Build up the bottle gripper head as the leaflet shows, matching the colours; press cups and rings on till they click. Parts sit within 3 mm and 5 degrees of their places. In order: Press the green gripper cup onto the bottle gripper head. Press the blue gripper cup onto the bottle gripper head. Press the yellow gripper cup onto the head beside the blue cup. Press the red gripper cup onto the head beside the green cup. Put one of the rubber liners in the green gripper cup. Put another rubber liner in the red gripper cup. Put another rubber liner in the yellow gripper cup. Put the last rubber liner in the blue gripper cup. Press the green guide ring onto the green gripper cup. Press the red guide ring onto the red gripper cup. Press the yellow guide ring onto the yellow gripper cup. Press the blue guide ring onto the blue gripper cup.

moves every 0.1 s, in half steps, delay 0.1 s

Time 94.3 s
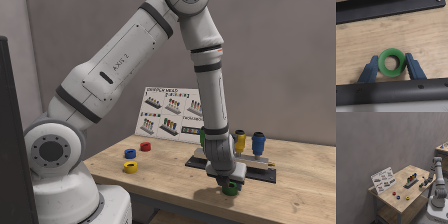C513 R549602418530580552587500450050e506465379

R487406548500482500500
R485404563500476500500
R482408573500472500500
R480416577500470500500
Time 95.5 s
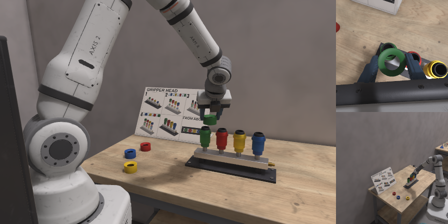C513 R537556461498580559600500504050e479450385

R491536530500490500500
R497530510
R501512503
hold
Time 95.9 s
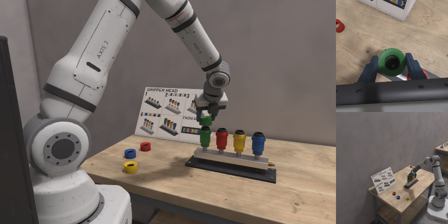C513 R535560468492580559599500513050e483453391

hold
hold
R499514497
R499528497
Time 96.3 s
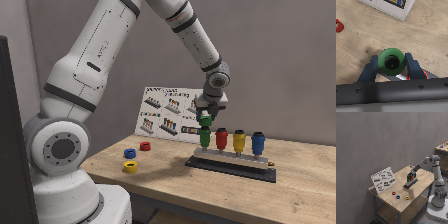C513 R535560468492580559599500513050e483453391

R499536497
R500534500
R498528499
R500524500
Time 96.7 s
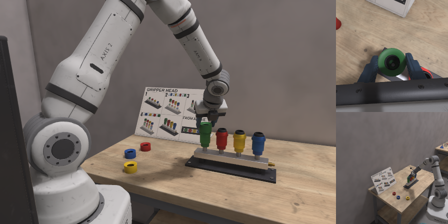C513 R535567468492580559599500513050e485456393

R500520500
R500524500
R500524500
R502522501
R502510501
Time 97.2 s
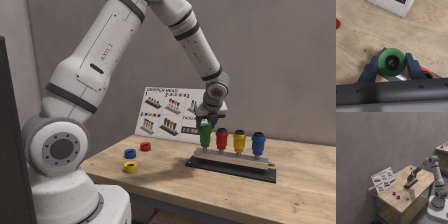C513 R535568468492579560599500513050e486456393

R500498500
R500496500
hold
hold
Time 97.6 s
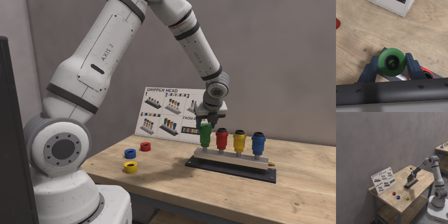C513 R535568468492580560599500513050e486456393

R500496500500500500510
hold
hold
hold
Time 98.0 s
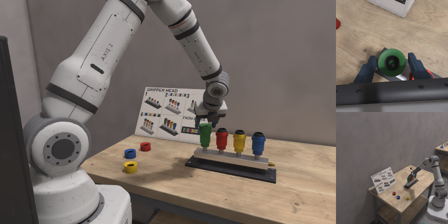C513 R535567468492580560599500513060e486456393

hold
hold
R500474500
R496452502
R478450513500498500500
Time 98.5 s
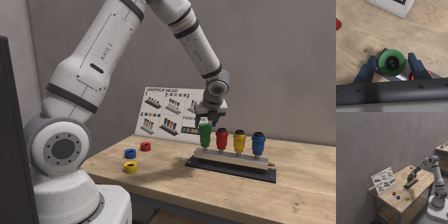C513 R535564468492580560599500513060e485455392

R454474526500496500504
R428504543
R411522552502496501500
R404536555502496501500
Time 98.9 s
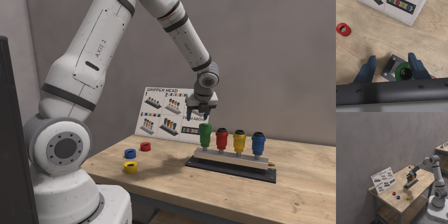C513 R525561474491580560599500514060e479452392

R406544556502494501500
R406550556
R404550555503496499500
R407550554503496499500
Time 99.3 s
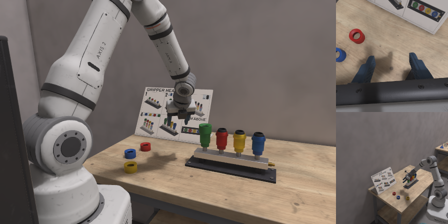C513 R506570485489579560598500518064e474453400

R408550552502494501500
R409552555
R408554552502496501500
R411560552502496501500
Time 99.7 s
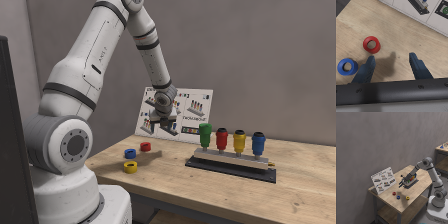C513 R487580496487579560598500521064e469458411

R418564547502496501500
R438564537
R458556524
R480534509
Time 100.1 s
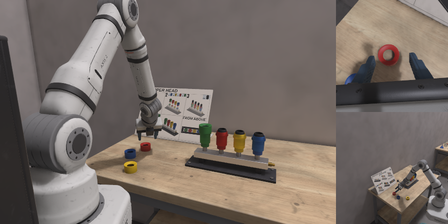C513 R472593505486578560597500523064e464466423

R493514503
R500500500
hold
hold
R497512512
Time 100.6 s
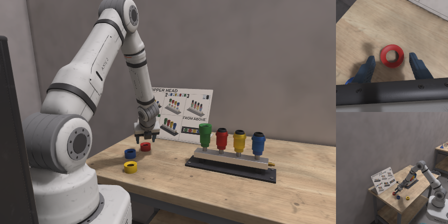C513 R470596505486578561597500523064e464469427

R495526525
R495538525
R496536514
R498522503
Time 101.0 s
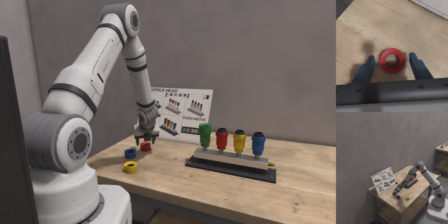C513 R470600509486578561597500523064e464473431

R500508500
hold
R501498498502500501476
hold
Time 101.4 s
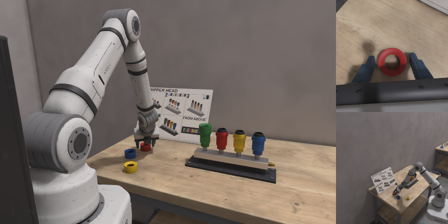C513 R469603510486578561597500523064e464475433

R500500500
hold
hold
hold
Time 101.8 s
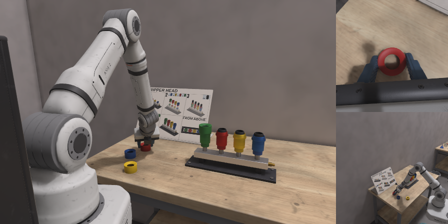C513 R469603510485578561597500523050e465475433

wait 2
R501470498
R503438495
R511408486501498498500
R519398476
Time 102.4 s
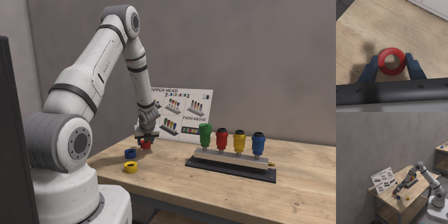C513 R470598509485578561597500523050e464471429

R529398464500498500500
R539406451500496500500
R550422437
R558436427497496501500
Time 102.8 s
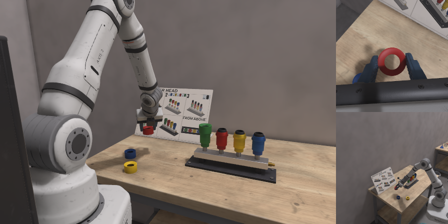C513 R475578502485577562597500525050e463458414

R564450420497496501500
R570460418
R576466420500498500500
R580466424500498500500
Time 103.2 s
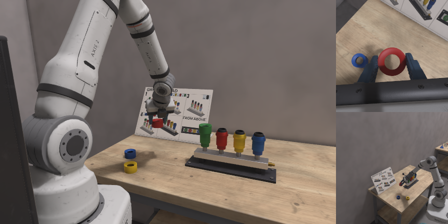C513 R488567487483578560596500527050e466451400

R585466432
R591468438
R598466449500498500500
R603466457
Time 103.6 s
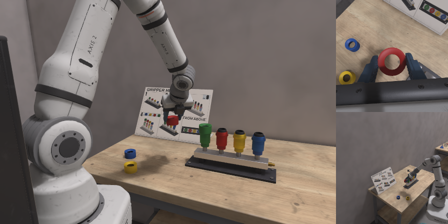C513 R504560473482578560596500528050e470448390

R605466465498498499500
R606468470498498499500
R608474476500496500500
R608484479500496500500
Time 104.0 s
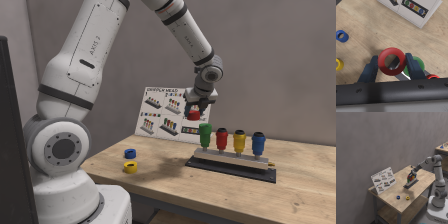C513 R525553466481578560596500529050e477450387

R602504482500496500500
R589524483501496498500
R561546488
R535554493501498498500
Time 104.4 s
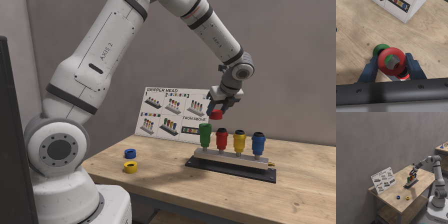C513 R546553462479578559595501532050e490457388

R513538498
hold
hold
hold
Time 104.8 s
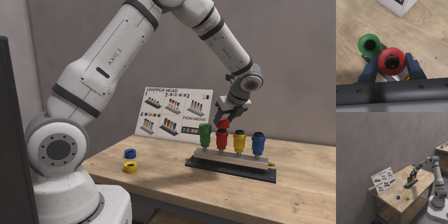C513 R550561461479578559594500533050e496461390

hold
R498514499
R497526498
R498536499
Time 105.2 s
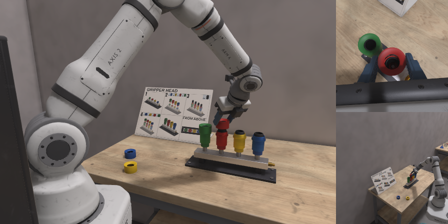C513 R550562461479578559594500533050e496461390

R500534500
R500528500
R500524500
R500520500
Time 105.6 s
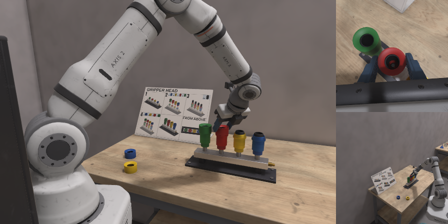C513 R550568461479577560594500533050e499463391

R500524500
R499524502
R499522502
R499510502
R499498502
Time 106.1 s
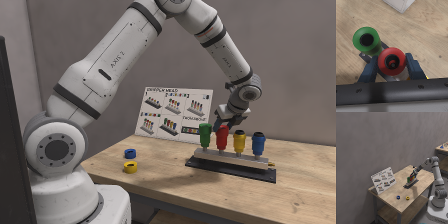C513 R550568461479577560594500533050e499464391

R499496502
hold
hold
R499496502498500499510
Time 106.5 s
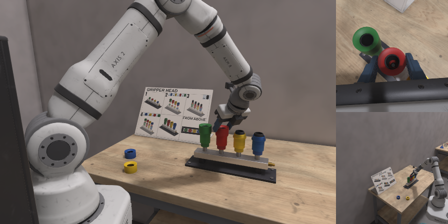C513 R550568461479577560594501533050e499464391

hold
hold
hold
hold
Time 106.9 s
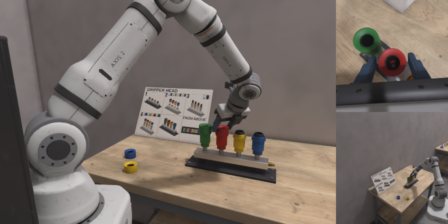C513 R550567461479578559594500533060e499463391

hold
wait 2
R500474500
R497452498
R477446491501498498500
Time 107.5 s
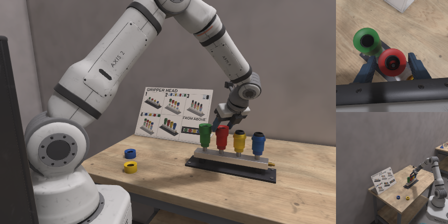C513 R550566461479578559594501533060e498463391

R452460483500494500504
R423482477500492500500
R404500470498490499500
R392514466498488499500
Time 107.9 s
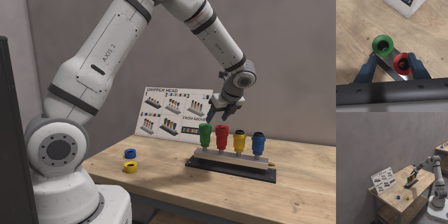C513 R541558458477578558593500536060e490456387

R392520466497486501500
R393526469497484501500
R394530471497484501500
R392532475498482499500
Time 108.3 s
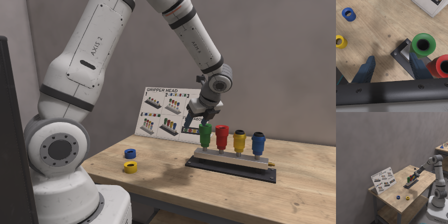C513 R520561451473579555590500544064e480450384

R391532479500482500500
R392534486497480501500
R392536494497478501500
R392538505498478499500
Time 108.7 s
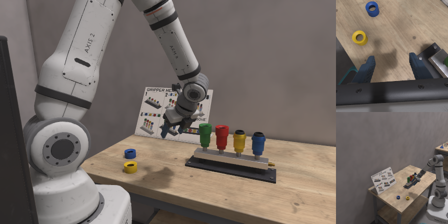C513 R498568447467579551584500555064e473447383

R394540513498478499500
R398546523498478499500
R406554528498478499500
R416568527497480501500
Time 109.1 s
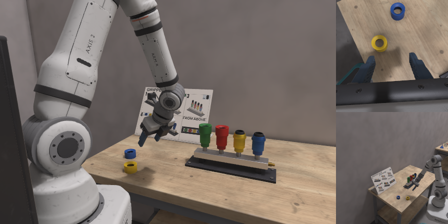C513 R477576449460580544574500567064e469448390

R431576522500484500500
R455576513500490500500
R478566506500494500500
R493540503
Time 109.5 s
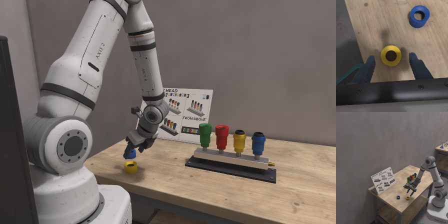C513 R462591453456581539566500575064e471455405

hold
R500500500
hold
hold
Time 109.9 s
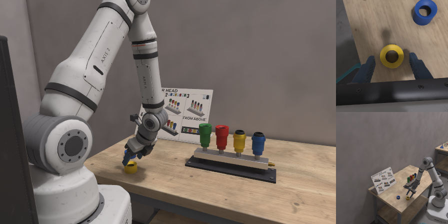C513 R462596454456581538565500576064e474459410

R490512508
R482524515
R483534513
R492532509
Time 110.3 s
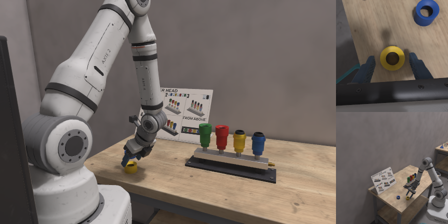C513 R460598455455581538565500576064e474461413

R499522502
hold
hold
R498498499500500500476
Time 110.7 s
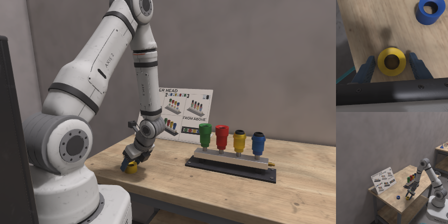C513 R459603456455581538565500576064e475464417

hold
hold
hold
hold
